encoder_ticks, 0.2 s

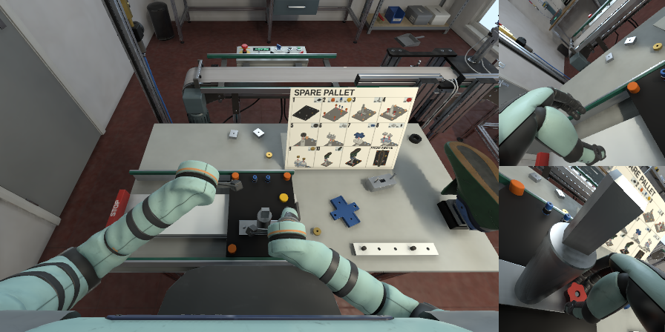R joints 4 19 -54 118 19 -118 122, 294 -95 88, 0 8 -100, 89 -46 -4, 22, tips 12 21 104, 21 55 105, 4 55 105. L joints 21 23 -44 124 48 -139 122, 370 120 190, 0 0 -100, -94 -35 0, 52, tips 12 -7 104, 17 -72 105, 3 -72 105. Torso joints 377. Base. Head 0 54. Camera 73 0 717, 57 0 -82, 0 -100 0
2096,2267,1438,3388,2264,704,3434,22,12,21,104,21,55,105,4,55,105,2285,2306,1548,3459,2595,466,3433,52,12,-7,104,17,-72,105,3,-72,105,377,0,0,2048,2049,2666

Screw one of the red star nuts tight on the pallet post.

2077,2228,1460,3375,2253,663,3457,7,16,50,93,18,42,101,4,42,100,2285,2305,1547,3459,2595,465,3434,52,12,-7,104,17,-72,105,3,-72,105,377,0,0,2048,2049,2666
